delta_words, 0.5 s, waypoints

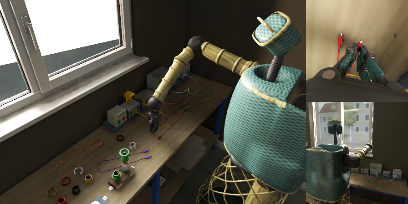R 15 1112 1181, 0 100 0, -82 0 58, 11. Camera 1162, 0 59 81, 100 -1 0

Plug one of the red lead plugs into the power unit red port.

R right 10 up 75 away 49 cw 31 close 11
